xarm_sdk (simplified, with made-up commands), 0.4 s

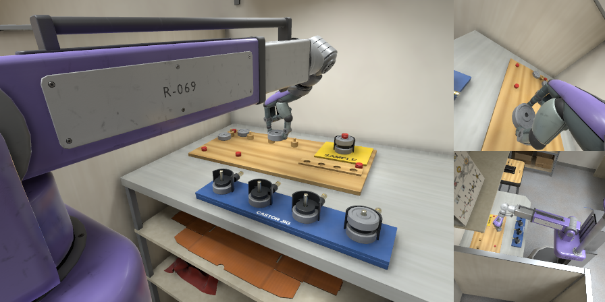R 685 13 116, 1 0 -100, 37 93 1, 22, tips 15 16 122, 16 73 123, 7 32 70, -8 28 64, -17 31 56. Base. Camera 28 -292 365, 75 54 -39, 57 -82 -7
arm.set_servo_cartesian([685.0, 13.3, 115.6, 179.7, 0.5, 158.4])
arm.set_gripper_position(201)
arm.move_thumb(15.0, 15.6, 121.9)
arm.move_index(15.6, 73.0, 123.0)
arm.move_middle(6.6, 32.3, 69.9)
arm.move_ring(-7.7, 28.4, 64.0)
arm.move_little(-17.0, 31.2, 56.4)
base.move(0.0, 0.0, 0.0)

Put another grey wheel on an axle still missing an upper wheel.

arm.set_servo_cartesian([589.5, -65.2, 114.8, 179.8, 0.2, 169.2])
arm.set_gripper_position(60)
arm.move_thumb(17.1, 37.4, 116.7)
arm.move_index(17.7, 50.9, 118.8)
arm.move_middle(6.6, 31.7, 70.5)
arm.move_ring(-7.9, 28.5, 62.5)
arm.move_little(-16.6, 31.2, 57.1)
base.move(-0.1, 0.1, 0.0)
